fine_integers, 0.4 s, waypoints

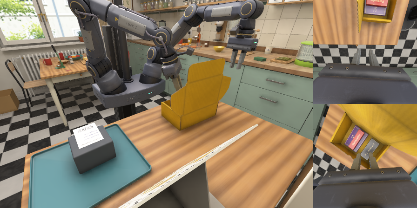R 506 8 155, 21 25 -94, 59 -80 -9, 24. L 590 280 226, -1 -8 -100, -100 8 0, 24. Base. Camera 947 -424 419, -72 50 -49, 58 81 -2
50613,782,15479,-27923,-8913,-4143,2411,59018,28015,22649,20904,-22683,801,2427,0,0,0

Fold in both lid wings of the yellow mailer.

51225,-8957,18930,-23888,-14509,-5080,2411,60591,22848,22195,20909,-22699,786,2427,-4,-6,-5
